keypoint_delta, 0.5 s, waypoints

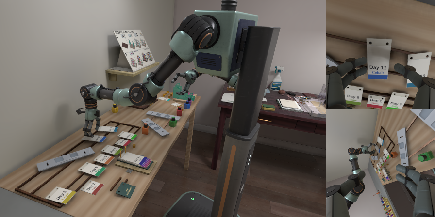R 95 364 1208, -76 50 -42, 48 86 15, 67, tips 0 -43 142, 12 41 143, -12 41 143. L -346 575 993, 0 100 0, 18 0 98, 57, tips 0 37 135, 12 -36 137, -12 -37 136. Base. Camera 615, 2 39 92, 100 -5 0

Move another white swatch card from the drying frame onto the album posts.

R500500500502504501497496499t500500500i500500499m500500500 L501529493499499497500499505t500499501i500500500m500501500 B500500500
